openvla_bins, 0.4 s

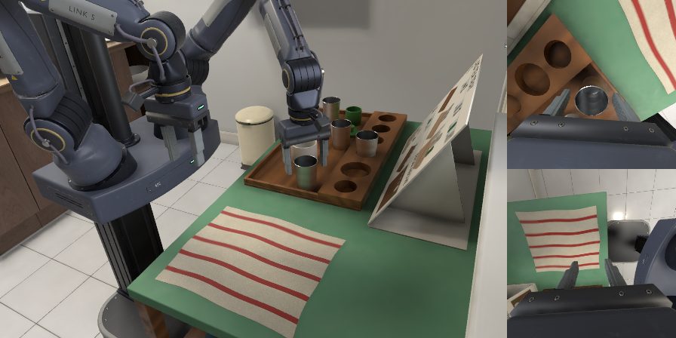R -128 -25 755, 9 85 51, -86 -19 47, 49. L 128 -10 965, 11 85 51, -96 22 -17, 80. Base. Camera 571, -10 -85 -51

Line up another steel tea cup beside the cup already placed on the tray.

128 128 128 128 128 128 115 129 136 133 128 128 128 185 128 128 128
